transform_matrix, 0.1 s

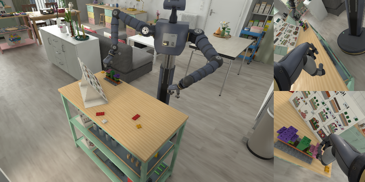R 264 -548 105, -1 0 -100, 89 -45 -1, 0, tips 17 40 106, 19 51 108, 7 43 73, -10 40 66, -21 39 59. L 518 124 112, 0 0 -100, 50 87 0, 24, tips 17 -19 107, 16 -74 108, 6 -43 74, -10 -40 66, -21 -39 59. Base. Camera 1620 146 893, -79 -23 -57, -29 96 3
right matrix: 0.450 0.893 -0.007 0.264 0.893 -0.450 0.004 -0.548 0.001 -0.008 -1.000 0.105; gripper: 0.000; thumb: 0.017 0.040 0.106; index: 0.019 0.051 0.108; middle: 0.007 0.043 0.073; ring: -0.010 0.040 0.066; little: -0.021 0.039 0.059
left matrix: -0.867 0.499 0.002 0.518 0.499 0.867 -0.002 0.124 -0.003 -0.001 -1.000 0.112; gripper: 0.024; thumb: 0.017 -0.019 0.107; index: 0.016 -0.074 0.108; middle: 0.006 -0.043 0.074; ring: -0.010 -0.040 0.066; little: -0.021 -0.039 0.059
base: 0.000 0.000 0.000

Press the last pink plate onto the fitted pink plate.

right matrix: 0.451 0.893 -0.006 0.266 0.893 -0.451 0.005 -0.549 0.001 -0.008 -1.000 0.102; thumb: 0.019 0.051 0.100; index: 0.021 0.041 0.101; middle: 0.007 0.043 0.071; ring: -0.010 0.040 0.063; little: -0.021 0.039 0.056
left matrix: -0.867 0.499 0.002 0.518 0.499 0.867 -0.003 0.124 -0.003 -0.001 -1.000 0.112; gripper: 0.025; thumb: 0.016 -0.019 0.107; middle: 0.006 -0.044 0.074
